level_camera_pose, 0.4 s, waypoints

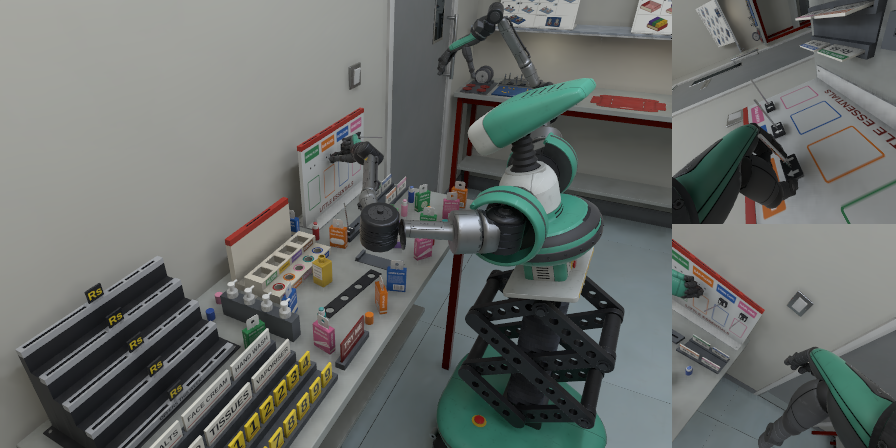R 401 438 1741, 0 100 0, -85 0 52, 96, tips 15 -12 123, 21 106 124, 4 106 125, -13 107 122, -28 104 102. L -19 649 1547, -81 33 48, -51 0 -86, 18, tips 15 -25 124, 14 -69 125, 7 -46 63, -10 -43 56, -22 -42 50. Base. Camera 1675, -2 51 86, 100 3 0
R600609685500600500415500552096t500500500i500500500m500500500r500500500l500500500 L495662637419533548449500414018t500500500i500500500m500500500r500500500l500500500 B500500500

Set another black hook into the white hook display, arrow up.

L495662637419533548449499414002t503472491i505528490m500501501
